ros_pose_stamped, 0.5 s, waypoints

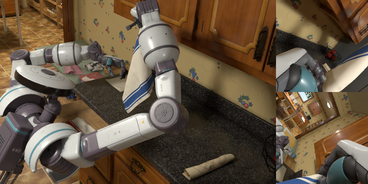R 642 -12 1498, 56 27 -78, 14 90 41, 0, tips 20 48 154, 30 63 155, 6 59 153. L 639 193 1169, -46 -83 -31, -87 48 1, 26, tips 22 -35 153, 30 -81 155, 6 -81 154. Base. Camera -306 -1171 1957, 55 68 -47, 79 -60 6
right_pose: {position: {x: 0.6418, y: -0.0122, z: 1.4981}, orientation: {x: 0.129, y: 0.935, z: 0.181, w: 0.275}}
right_gripper: {position: 0.0000}
right_thumb: {thumb_x: 0.0200, thumb_y: 0.0483, thumb_z: 0.1541}
right_index: {index_x: 0.0299, index_y: 0.0630, index_z: 0.1550}
right_middle: {middle_x: 0.0059, middle_y: 0.0595, middle_z: 0.1530}
left_pose: {position: {x: 0.6394, y: 0.1925, z: 1.1689}, orientation: {x: 0.412, y: -0.696, z: 0.297, w: 0.508}}
left_gripper: {position: 0.0259}
left_thumb: {thumb_x: 0.0217, thumb_y: -0.0351, thumb_z: 0.1531}
left_index: {index_x: 0.0298, index_y: -0.0813, index_z: 0.1545}
left_middle: {middle_x: 0.0059, middle_y: -0.0815, middle_z: 0.1544}
base: {forward: 0.0000, left: 0.0000, turn_left: 0.000}

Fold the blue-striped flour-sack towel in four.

right_pose: {position: {x: 0.6371, y: -0.0084, z: 1.4977}, orientation: {x: 0.062, y: 0.936, z: 0.211, w: 0.276}}
right_thumb: {thumb_x: 0.0253, thumb_y: 0.0848, thumb_z: 0.1376}
right_index: {index_x: 0.0284, index_y: 0.0382, index_z: 0.1434}
right_middle: {middle_x: 0.0067, middle_y: 0.0511, middle_z: 0.1489}
left_pose: {position: {x: 0.6495, y: 0.1901, z: 1.1475}, orientation: {x: 0.391, y: -0.696, z: 0.291, w: 0.528}}
left_thumb: {thumb_x: 0.0216, thumb_y: -0.0351, thumb_z: 0.1531}
left_index: {index_x: 0.0298, index_y: -0.0814, index_z: 0.1545}
left_middle: {middle_x: 0.0059, middle_y: -0.0814, middle_z: 0.1544}
